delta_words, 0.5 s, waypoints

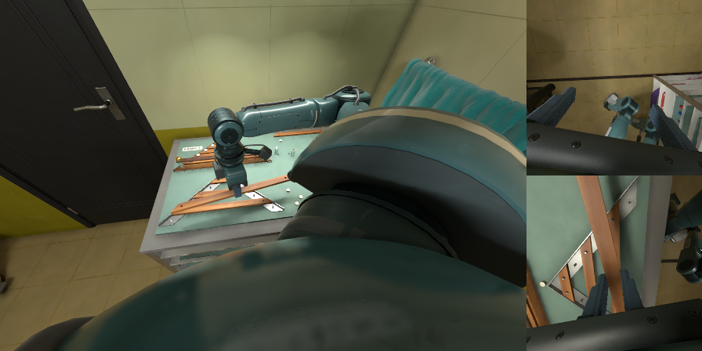R -78 409 310, 0 100 0, 33 0 -94, 20. L -486 266 -246, -1 100 0, 13 0 99, 110. Base. Head -51 48. Camera 504, 0 75 67, 100 0 0

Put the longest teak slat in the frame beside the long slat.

R left 47 down 40 near 35 cw 11 close 20 L right 0 tipaway 0 B500500500
